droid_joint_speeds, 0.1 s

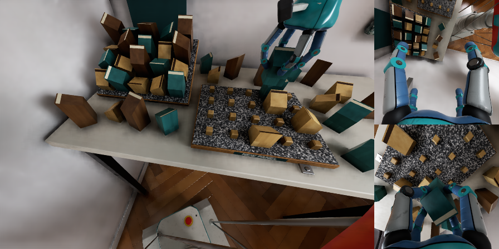R joints 59 86 -71 129 -97 74 -86, 340 -352 145, 1 -1 -100, 80 -60 1, 38, tips 0 -25 122, 26 0 122, 0 26 122, -26 0 122. L joints 129 26 -84 54 -53 106 -95, 448 14 515, 0 0 -100, -89 -45 0, 126, tips 0 73 123, 73 0 123, 0 -73 123, -73 0 123. Torso joints 494. Base. Head -23 50. Camera 147 -30 283, 59 -25 -77, -39 -92 0

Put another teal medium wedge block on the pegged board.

[-0.19, -0.40, -0.15, -0.15, -0.44, -0.08, 0.10, 0.82, 0.000, 0.000, 0.000, 0.000, 0.000, 0.000, 0.000, 0.000, 0.000, 0.000, 0.000, 0.000, 0.00, 0.02, 0.00, 0.02, 0.00, -0.01, 0.00, 0.00, 0.000, 0.000, 0.000, 0.000, 0.000, 0.000, 0.000, 0.000, 0.000, 0.000, 0.000, 0.000, 0.000, 0.000, 0.000, 0.00, 0.00, 0.00]
